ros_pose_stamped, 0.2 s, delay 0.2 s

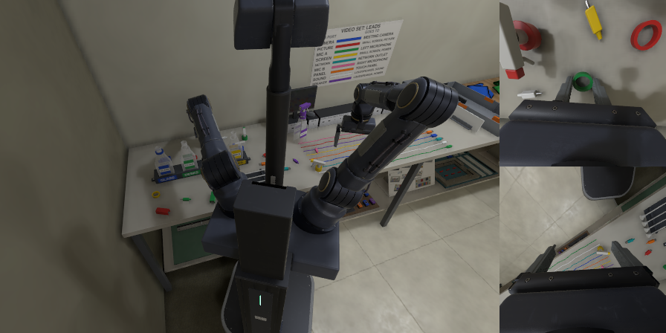R 332 -251 318, 0 0 -100, 0 100 0, 110. L 572 502 18, 0 1 -100, -50 87 0, 38. Base. Camera -536 -69 970, 70 20 -69, 24 -97 -3
right_pose: {position: {x: 0.3323, y: -0.2513, z: 0.3185}, orientation: {x: 0.000, y: -1.000, z: 0.001, w: 0.000}}
right_gripper: {position: 0.1100}
left_pose: {position: {x: 0.5718, y: 0.5016, z: 0.0182}, orientation: {x: -0.258, y: 0.966, z: 0.003, w: 0.001}}
left_gripper: {position: 0.0377}
base: {forward: 0.0000, left: 0.0000, turn_left: 0.000}

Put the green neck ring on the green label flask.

right_pose: {position: {x: 0.3322, y: -0.2516, z: 0.3186}, orientation: {x: 0.000, y: -1.000, z: 0.000, w: 0.000}}
left_pose: {position: {x: 0.5268, y: 0.5034, z: 0.0912}, orientation: {x: -0.258, y: 0.966, z: 0.003, w: 0.001}}
left_gripper: {position: 0.0281}
